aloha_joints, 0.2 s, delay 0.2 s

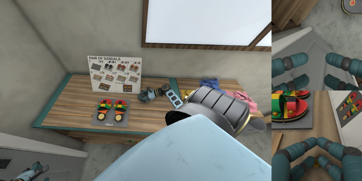R joints -13 22 23 78 88 -68 -5, 418 -353 893, 59 62 -52, 72 -69 0, 0, tips 18 -6 130, 19 7 131, -19 10 131, -19 -11 131. L joints -18 8 13 128 13 -101 -6, 343 315 962, 17 0 -98, -98 0 -17, 22, tips 19 19 109, 19 -19 109, -19 -19 109, -19 19 109. Torso joints 873. Base. Head -40 53. Camera 108 -48 1565, 46 -39 -80, -64 -77 0
[-0.319, 0.140, 0.226, 2.231, 0.230, -1.763, -0.097, 0.19, 0.019, 0.019, 0.109, 0.019, -0.019, 0.109, -0.019, -0.019, 0.109, -0.019, 0.019, 0.109, -0.235, 0.378, 0.408, 1.359, 1.532, -1.187, -0.081, 0.00, 0.018, -0.006, 0.130, 0.019, 0.007, 0.131, -0.019, 0.010, 0.131, -0.019, -0.011, 0.131, 0.873, 0.000, 0.000, 0.000, -0.697, 0.926]

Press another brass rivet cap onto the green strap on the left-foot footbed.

[-0.318, 0.140, 0.225, 2.231, 0.230, -1.763, -0.097, 0.19, 0.019, 0.019, 0.109, 0.019, -0.019, 0.109, -0.019, -0.018, 0.109, -0.019, 0.018, 0.108, -0.162, 0.342, 0.473, 1.147, 1.706, -1.301, -0.319, 0.00, 0.018, -0.005, 0.130, 0.019, 0.003, 0.129, -0.019, 0.003, 0.129, -0.019, -0.005, 0.129, 0.873, 0.000, 0.000, 0.000, -0.695, 0.926]
